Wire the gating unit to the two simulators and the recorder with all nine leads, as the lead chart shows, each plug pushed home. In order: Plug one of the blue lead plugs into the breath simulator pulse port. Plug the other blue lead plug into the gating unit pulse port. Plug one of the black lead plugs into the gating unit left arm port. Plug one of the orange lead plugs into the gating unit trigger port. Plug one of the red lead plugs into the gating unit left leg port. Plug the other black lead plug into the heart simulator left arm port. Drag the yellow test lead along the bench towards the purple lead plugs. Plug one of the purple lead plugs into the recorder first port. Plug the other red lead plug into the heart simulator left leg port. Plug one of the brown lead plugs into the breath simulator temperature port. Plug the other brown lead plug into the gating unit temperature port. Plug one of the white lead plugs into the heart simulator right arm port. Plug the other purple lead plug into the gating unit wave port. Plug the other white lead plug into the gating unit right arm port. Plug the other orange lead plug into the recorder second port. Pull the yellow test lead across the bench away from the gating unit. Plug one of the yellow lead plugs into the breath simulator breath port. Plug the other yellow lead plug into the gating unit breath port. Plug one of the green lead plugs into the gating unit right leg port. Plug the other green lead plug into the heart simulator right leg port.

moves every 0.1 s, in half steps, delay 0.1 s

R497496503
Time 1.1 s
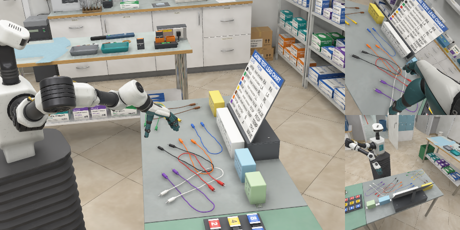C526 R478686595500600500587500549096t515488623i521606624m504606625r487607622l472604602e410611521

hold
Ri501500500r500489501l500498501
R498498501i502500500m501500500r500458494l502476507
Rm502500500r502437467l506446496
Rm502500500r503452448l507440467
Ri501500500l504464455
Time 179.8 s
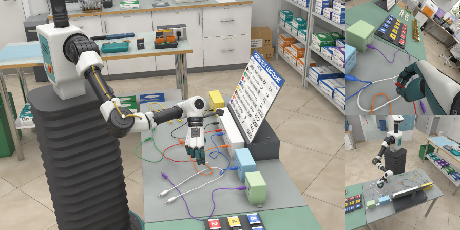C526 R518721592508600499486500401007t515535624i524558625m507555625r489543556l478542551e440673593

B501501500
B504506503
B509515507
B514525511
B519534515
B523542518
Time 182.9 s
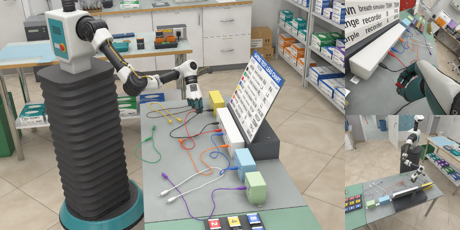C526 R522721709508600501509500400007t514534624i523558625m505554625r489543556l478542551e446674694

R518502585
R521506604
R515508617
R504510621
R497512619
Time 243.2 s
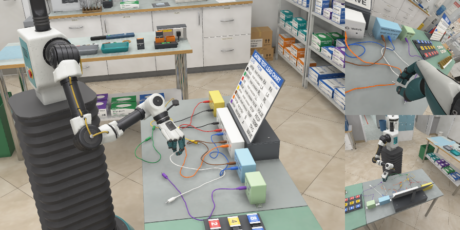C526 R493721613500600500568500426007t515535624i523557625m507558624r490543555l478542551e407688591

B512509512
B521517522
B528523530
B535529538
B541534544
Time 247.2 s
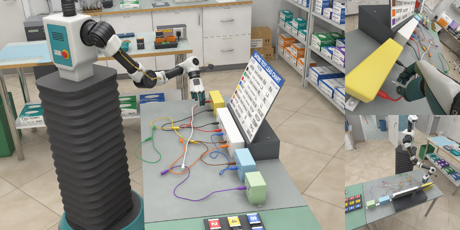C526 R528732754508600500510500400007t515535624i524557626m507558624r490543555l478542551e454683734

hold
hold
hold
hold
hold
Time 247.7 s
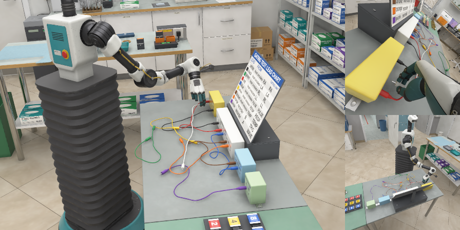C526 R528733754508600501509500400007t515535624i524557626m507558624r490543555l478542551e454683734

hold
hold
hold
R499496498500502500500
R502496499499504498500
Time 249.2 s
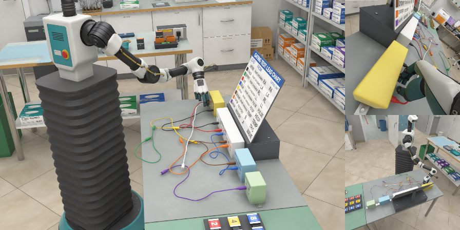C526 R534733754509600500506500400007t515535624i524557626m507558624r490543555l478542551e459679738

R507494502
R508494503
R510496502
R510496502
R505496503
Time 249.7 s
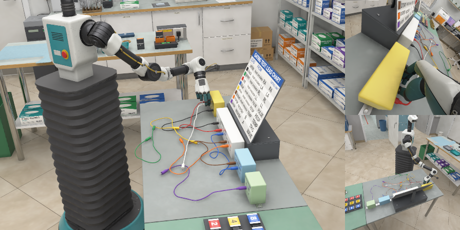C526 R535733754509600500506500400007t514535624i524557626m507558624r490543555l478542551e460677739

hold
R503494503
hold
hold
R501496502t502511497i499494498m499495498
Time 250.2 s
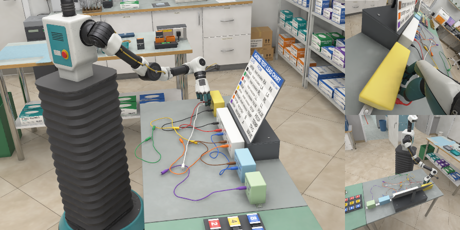C526 R535733754509600500505500400007t514535624i523557626m507558624r490543555l478542551e460677740

R497496500t501500500i500499500m500499500
R489498499500498497500t500498500i500502500m500502500
R480500499500494497500t500497500i500504500m501504500
R477502498500494497500
R480500499502496496500
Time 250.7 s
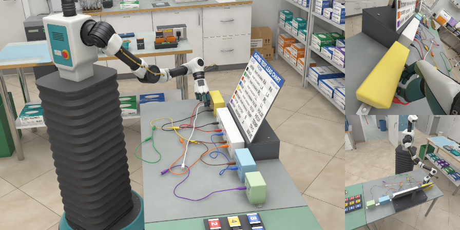C526 R533734754510599501508500400014t514532624i524561626m507562625r490543555l478542551e457680737

R486498499500498497500i500502500m500499500r500499501l500500501
Rm499500500r500498504l500498504
Rr500499503l500499503
Rt501500500r500499506l500499504
Rl500500503
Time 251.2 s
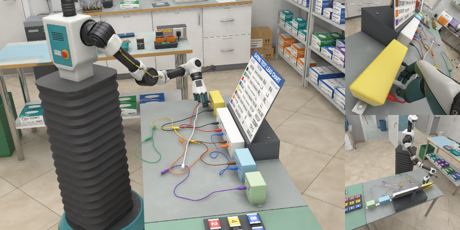C526 R532734754512599501509500400016t514532624i524563626m506562625r490541560l478541554e456682736

Rt501505500i500493499m500496500r500499506l501498505
R499496498
Rt500504500i500494499m500496500
Rt500499500i500500499m500496501
Rm500496501
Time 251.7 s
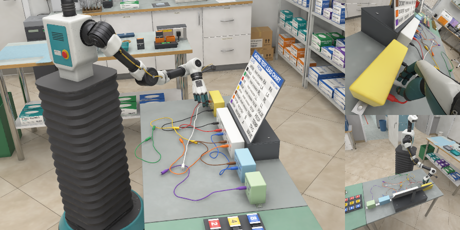C526 R532734754511599501509500400009t515534625i524559626m506557625r490540566l479539559e456682736

Rm500497500
Rt501511497i499495499m500497497r500500499
Rt502523492i498489497m500492495r500500497l500501498
Rt504532486i497485494m499487492l501500497
Ri497485494r500500497l501501497
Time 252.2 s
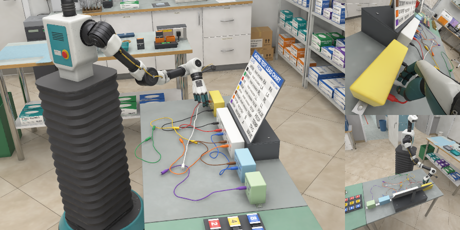C526 R532734754512599501509500400006t515536624i524558625m507556625r490540563l479539557e456682736

Rr500500497l501501498
Ri497485494m499486493r500500497l500500498
R500496500i497484494r500500497l500500498
R503496503
R507494505t504530486r500501497l500501498
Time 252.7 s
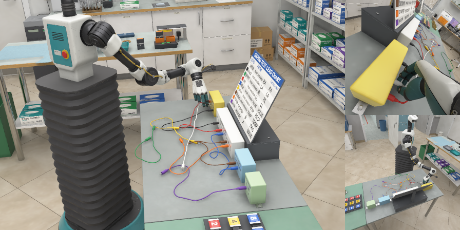C526 R532734754511599501509500400005t514537624i524558625m506556625r490540559l479540554e456681736

R511494506
R518494508
R521494509m500485492r499501499l500501498
R523494512
R522494510
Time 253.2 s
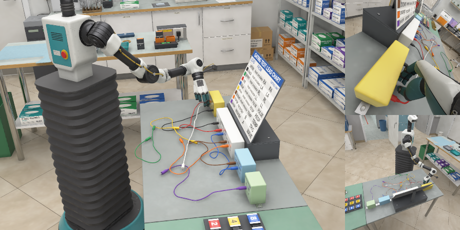C526 R534734754510599500509499400005t514537624i524558626m509556625r490541557l478542551e458679739

R520494511502498496500i496483493r500502499
hold
hold
R510494505502498499500t504528488i498485494m496486493
R498496501500500500500t502513496i499493498m498494498
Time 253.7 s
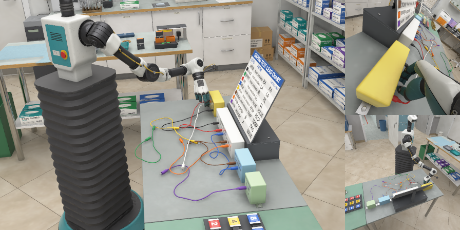C526 R534734755510599500508499400005t514537624i524558626m509556625r490543556l478542551e459678739

R497496500t500499500i500501500m501500500
R494494502t500498500i499503500m501502500
R478480514500494500500t500496500i500504500m501504500
R461466526500484500500t500493500i500507500m500509499r500498503l500499501
R451464529500464500500t501495500i500505499m499507498r500499504l501498505
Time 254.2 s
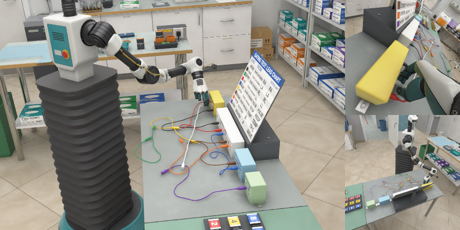C526 R531731757510600500512499401017t514532624i524565626m510562626r490543557l478541551e455682737

R453474525500446500500m498505499r500497504l500499504
R460484519500436500500i500499500m498501500r500499505l501498503
R468488512500432500500m498499500r500500504l500499504
R471490509500430500500i500498500r500501504
R473490508500430500500m499499501r500500502l500501503
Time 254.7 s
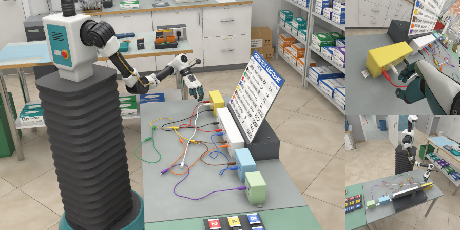C526 R521727762508600505561499421022t515529624i524566625m507566625r490541564l478539558e442692727

R473492505500432500500r500500502l501500502
R474492504500432500500r500499501
R476492503500432500500
R476494503500432500500
R474494501500432500500
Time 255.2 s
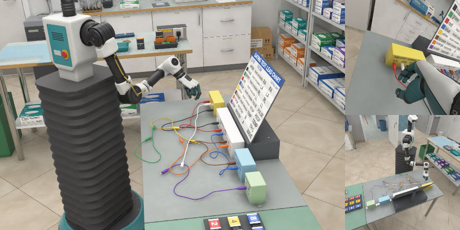C526 R515726763504600508595499469021t515529624i524565625m506565626r490540566l479539560e434697711

R476494500500432500500
R476494500500432500500
R477494498501432502500
R476494497501432502500
R476494497500432500500
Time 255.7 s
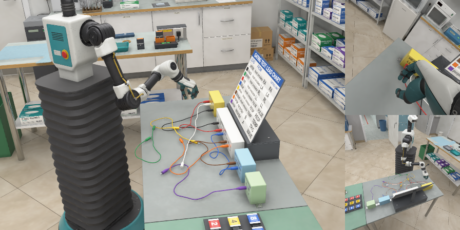C526 R510725762498600509596499528021t515529624i524565625m506565626r490540566l479539560e436694690

R476496497500432500500
R478496496501432502500
R478496493501430502500
R477496491500430500500
R477496491498432501500
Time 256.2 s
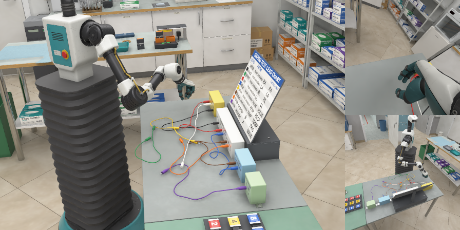C526 R504724761494600506563499577021t515529624i524565625m506565626r490540566l479539560e448681671

R478496490498436501500
R488496495501460502500
R496496498501484502500
R498498501
hold
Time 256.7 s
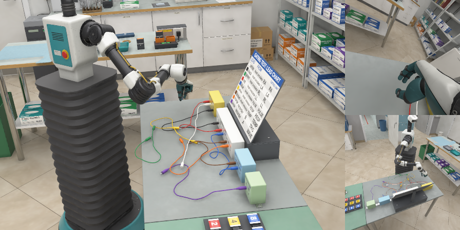C526 R501724759492600504537499593021t515529624i524565625m506565626r490540566l479539560e456671665

hold
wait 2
R501500504
hold
R500498503
hold
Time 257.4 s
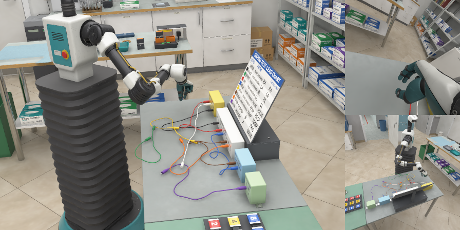C526 R501724759492600504538499593021t515529624i524565625m506565626r490540566l479539560e456672666

hold
hold
R489498496500472500500
R479498491500446500500
R475496487499432498500
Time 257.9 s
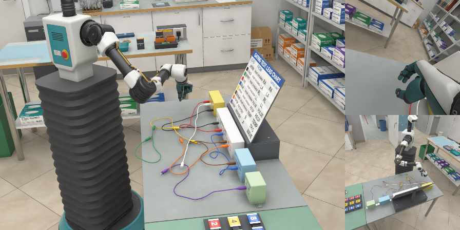C526 R499724758491600502521500598021t515529624i524565625m506565626r490540566l479539560e459668664

R473494487500432500500
R470494484500430500500
R467496481500430500500
R465496478500430500500
R462496475500432500500
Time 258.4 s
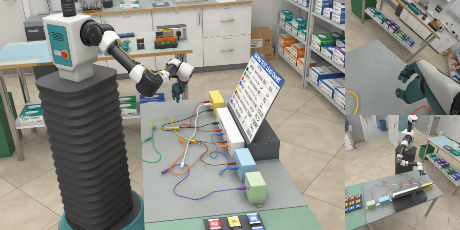C526 R492724753493600497463500593021t515529624i524565625m506565626r490540566l479539560e465663667

R453496467500432500500
R443496459500436500500
R439496460498456501500
R441496469498480501500
R460496482
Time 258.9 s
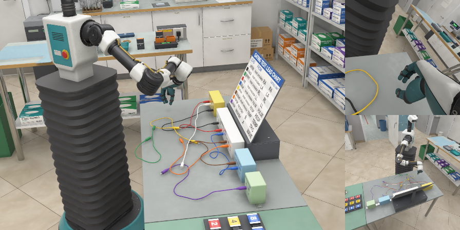C526 R479724744495600495427500569021t515529624i524565625m506565626r490540566l479539560e466659664

hold
R496498501
hold
hold
hold
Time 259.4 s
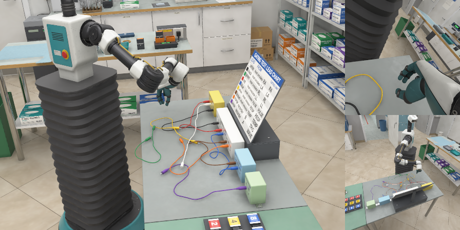C526 R477724743494600494427500569021t515529624i524565625m506565626r490540566l479539560e467657662

B498498500
B495495500
B492493500
B490491500
B487488500
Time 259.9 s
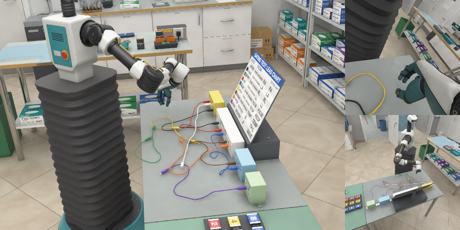C526 R477724739494600494428500569021t515529624i524565625m506565626r490540566l479539560e467657658

B485486499
B483485499
B480482500
B478480500
B476479499
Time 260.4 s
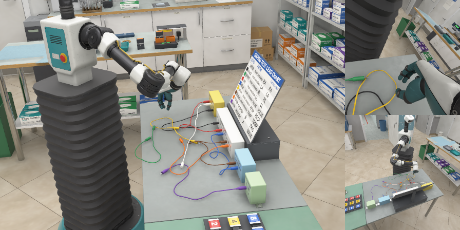C526 R479724726494600494428500569021t515529624i524565625m506565626r490540566l479539560e469657644

B475477499
B473475500
B471474500
B470473499
B469472499
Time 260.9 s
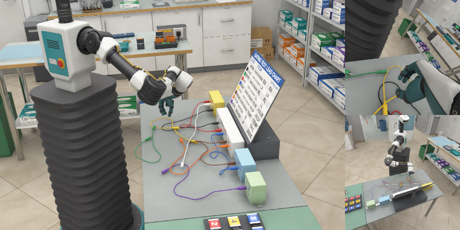C526 R481724705494600494428500569021t515529624i524565625m506565626r490540566l479539560e470657624

B468471499
B467470500
B467470500
B466469499
B466469499
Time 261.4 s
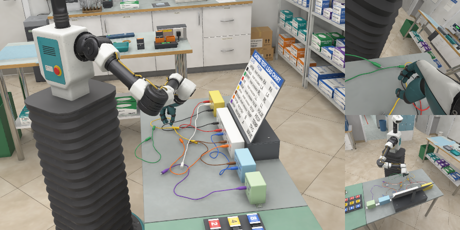C526 R483724681494600494428500569021t515529624i524565625m506565626r490540566l479539560e473657599

B466469499
B466470499
B467470499
B467470500
B468471500
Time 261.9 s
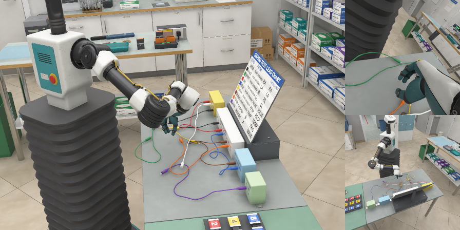C526 R486724655494600494428500570021t515529624i524565625m506565626r490540566l479539560e475657574

B469472499
B471473499
B472475500
B474476500
B475477499
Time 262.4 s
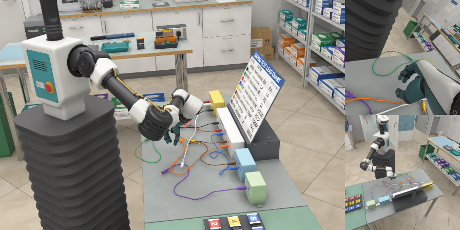C526 R488724634494600495428500570021t515529624i524565625m506565626r490540566l479539560e477657553

B477479499
B479481500
B481483500
B484485499
B486488499
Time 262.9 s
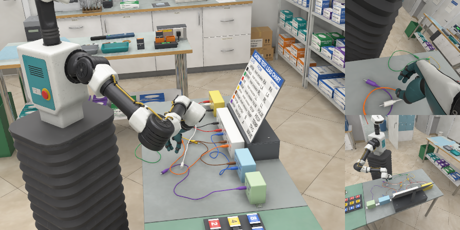C526 R489724618494600495428500570021t515529624i524565625m506565626r490540566l479539560e478657538

B488490500
B491492500
B494494500
B496496500
hold
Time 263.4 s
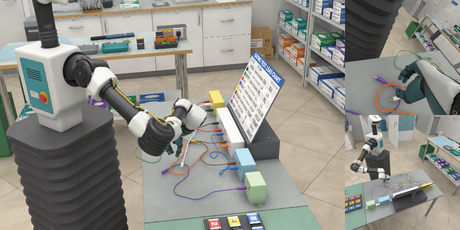C526 R490724613494600495428500570021t515529624i524565625m506565626r490540566l479539560e479657532

hold
R497498503
R483504496
R468512488
R464520486
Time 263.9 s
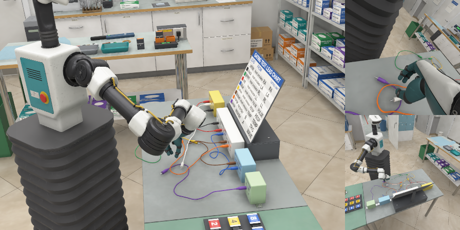C526 R487725612494600494428500570021t515529624i524565625m506565626r490540566l479539560e478655530

R471522488500498500500
R483514496
R493504501
hold
R500498503
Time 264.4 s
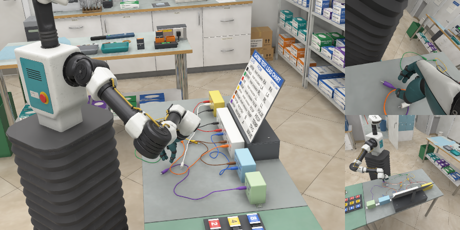C526 R483728610494600494428500569021t515529624i524565625m506565626r490540566l479539560e476657529

hold
R492502494500498500500
R480510483500494500500
R474520480499492498500
R477532483
R484536490500498500500
